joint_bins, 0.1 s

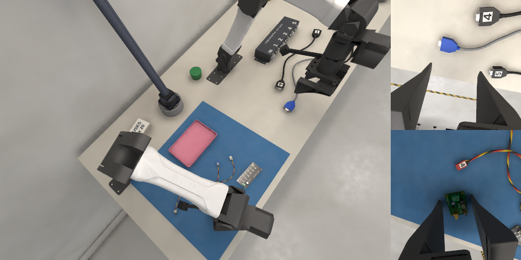R joints 16 31 90 60 90 -25, 405 -220 12, -1 -1 -100, -66 75 0, 47. L joints -1 21 80 77 87 0, 392 294 117, 3 -6 -100, 0 100 -6, 75. Camera 453 -220 701, -38 25 -89, 76 63 -15

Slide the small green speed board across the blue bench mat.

128 128 128 128 128 128 127 128 128 128 128 128 128 255
